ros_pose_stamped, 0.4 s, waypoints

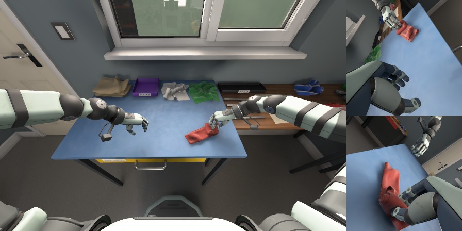R 471 -203 853, -1 25 -97, 2 97 25, 5, tips 14 25 105, 20 43 106, 4 43 106, -11 39 102. L 422 154 889, 1 0 -100, -43 90 -1, 36, tips 13 -15 104, 18 -64 105, 3 -63 105, -11 -64 102. Base. Head 0 49. Camera 132 0 1329, 66 0 -75, 0 -100 0
right_pose: {position: {x: 0.4711, y: -0.2032, z: 0.8531}, orientation: {x: -0.010, y: -0.992, z: -0.128, w: 0.005}}
right_gripper: {position: 0.0045}
right_thumb: {thumb_x: 0.0139, thumb_y: 0.0255, thumb_z: 0.1049}
right_index: {index_x: 0.0202, index_y: 0.0426, index_z: 0.1057}
right_middle: {middle_x: 0.0035, middle_y: 0.0426, middle_z: 0.1061}
right_ring: {ring_x: -0.0107, ring_y: 0.0390, ring_z: 0.1022}
left_pose: {position: {x: 0.4224, y: 0.1538, z: 0.8888}, orientation: {x: -0.218, y: 0.976, z: -0.003, w: 0.003}}
left_gripper: {position: 0.0357}
left_thumb: {thumb_x: 0.0126, thumb_y: -0.0152, thumb_z: 0.1042}
left_index: {index_x: 0.0177, index_y: -0.0637, index_z: 0.1054}
left_middle: {middle_x: 0.0032, middle_y: -0.0635, middle_z: 0.1050}
left_ring: {ring_x: -0.0106, ring_y: -0.0640, ring_z: 0.1023}
base: {forward: 0.0000, left: 0.0000, turn_left: 0.000}
head: {pan: 0.001, tilt: 0.849}

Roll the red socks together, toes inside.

right_pose: {position: {x: 0.4708, y: -0.1988, z: 0.8667}, orientation: {x: 0.005, y: -1.000, z: -0.004, w: 0.007}}
right_gripper: {position: 0.0000}
right_thumb: {thumb_x: 0.0141, thumb_y: 0.0421, thumb_z: 0.1001}
right_index: {index_x: 0.0168, index_y: 0.0319, index_z: 0.1008}
right_middle: {middle_x: 0.0033, middle_y: 0.0362, middle_z: 0.1029}
right_ring: {ring_x: -0.0106, ring_y: 0.0385, ring_z: 0.1020}
left_pose: {position: {x: 0.4223, y: 0.1538, z: 0.8884}, orientation: {x: -0.218, y: 0.976, z: -0.003, w: 0.003}}
left_gripper: {position: 0.0354}
left_thumb: {thumb_x: 0.0125, thumb_y: -0.0149, thumb_z: 0.1042}
left_index: {index_x: 0.0177, index_y: -0.0639, index_z: 0.1054}
left_middle: {middle_x: 0.0032, middle_y: -0.0637, middle_z: 0.1050}
left_ring: {ring_x: -0.0108, ring_y: -0.0640, ring_z: 0.1021}
base: {forward: 0.0000, left: 0.0002, turn_left: 0.000}
